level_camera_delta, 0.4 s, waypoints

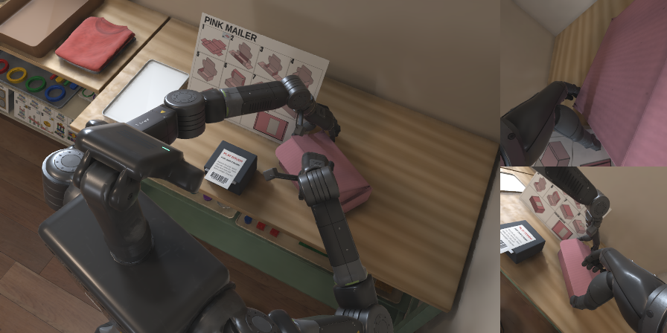R 149 985 585, -4 100 9, 20 -8 98, 67, tips 15 6 124, 21 88 125, 4 88 125, -12 89 122, -27 90 109. L 208 1115 820, -12 99 12, -99 -12 1, 96, tips 15 13 123, 21 -106 124, 4 -106 126, -13 -107 122, -28 -104 102. Base. Camera 1924, 1 84 54, 100 -1 0

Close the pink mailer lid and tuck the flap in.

R500500500500500500501t500500500i500499500m500500500r500500500l500501500 L470500480500500500500t500499500i500500501m500500500r500501500l500500500 B500500500
